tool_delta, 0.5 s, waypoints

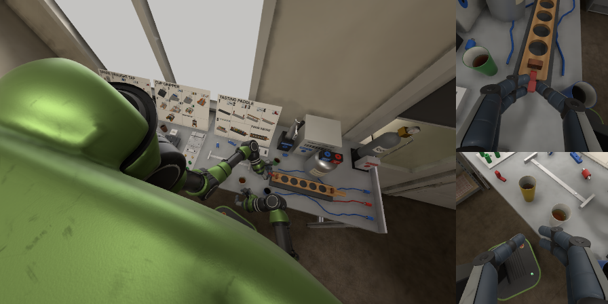R 70 865 168, -35 79 50, 80 -2 60, 21, tips 0 -20 146, 12 19 147, -12 18 146. L 254 901 302, 66 74 -11, -15 -1 -99, 8, tips 0 12 145, 12 -12 147, -12 -14 147. Base. Camera 990, 0 89 45, 100 0 0

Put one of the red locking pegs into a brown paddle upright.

R500500500500500500499t500500500i500499500m500500499 L501501513503499503492t500494497i500506498m500504498 B500500500
